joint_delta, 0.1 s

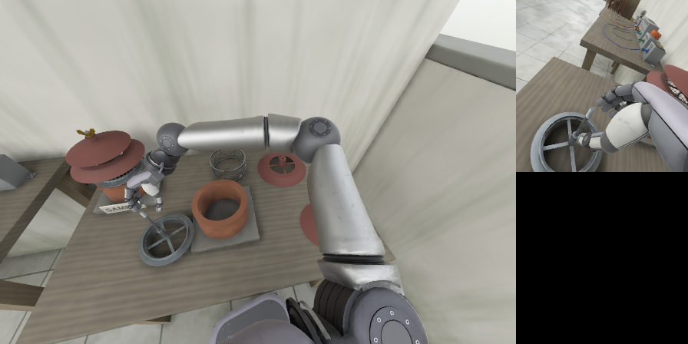R joints 110 23 77 92 -48 -47 1, 440 136 198, -36 19 -91, 46 89 0, 46, tips 13 10 104, 18 69 105, 4 69 105, -11 69 102. Torso joints 654. Base. Camera 123 -32 585, 61 -27 -75, -40 -92 0

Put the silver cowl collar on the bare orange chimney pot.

R483484489493492521494501t500500500i500500500m500500500r500500500 B500500500
